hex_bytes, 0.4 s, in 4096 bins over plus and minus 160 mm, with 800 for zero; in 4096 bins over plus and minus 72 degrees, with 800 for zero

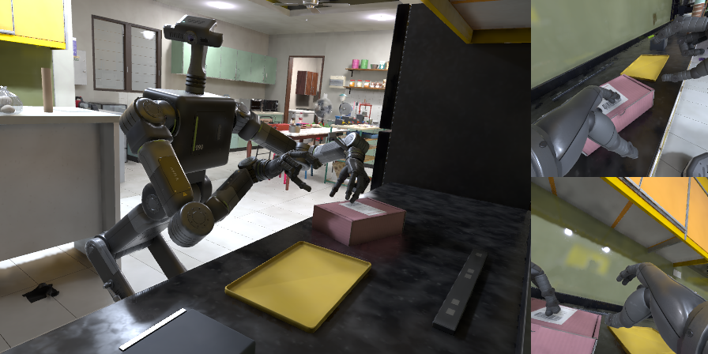R 146 217 983, 77 37 -52, 13 -89 -44, 70, tips 15 4 125, 24 89 125, 7 90 125, -10 40 66, -21 39 59. L 260 291 1076, -41 86 -29, -26 19 95, 96, tips 15 11 123, 24 -106 124, 5 -105 125, -10 -40 66, -21 -39 60. Base. Camera 371, 2 23 97, 100 -8 0

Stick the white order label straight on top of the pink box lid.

7FF8017F98008008004528008008008008008008008008008008008008008008007CF81887080080080000480080080080080080080A7F3800800800800800800800800800800
